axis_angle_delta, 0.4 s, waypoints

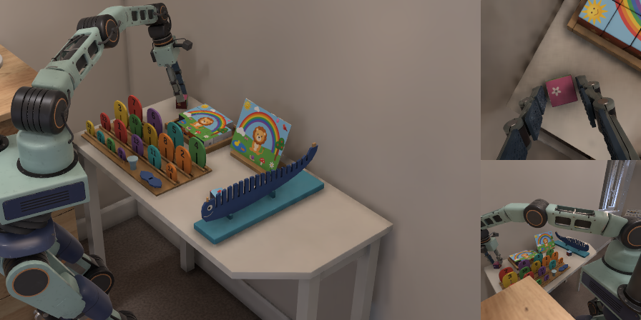R 581 460 54, 22 -15 -96, -53 -85 1, 44. Base. Camera -292 -1671 1312, 38 74 -55, 89 -45 1

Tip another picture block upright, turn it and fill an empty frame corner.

position: 0.0 0.0 -0.4; rotation: 0.56 0.06 0.83 0.4
